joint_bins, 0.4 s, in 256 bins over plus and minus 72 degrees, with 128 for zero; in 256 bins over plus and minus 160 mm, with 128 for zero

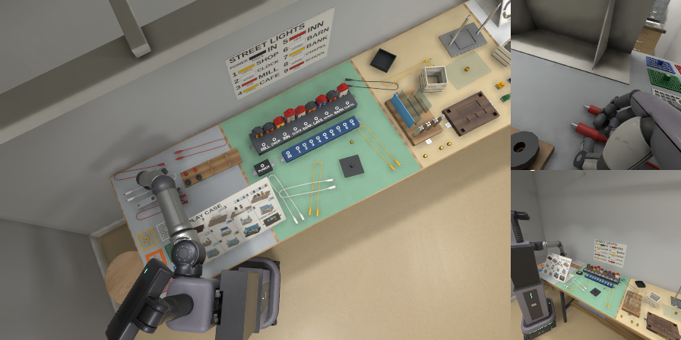R joints 85 63 34 63 -46 -87 -123, 240 -441 5, -54 -24 -81, -41 91 0, 10, tips 15 23 91, 15 55 92, 5 37 63, -8 33 55. Torso joints 826. Base. Camera -284 -124 1687, 11 -26 -96, -99 -7 -9

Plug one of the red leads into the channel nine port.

126 127 128 127 129 129 127 33 128 128 128 128 128 128 128 128 128 128 128 128 128 128 128 128
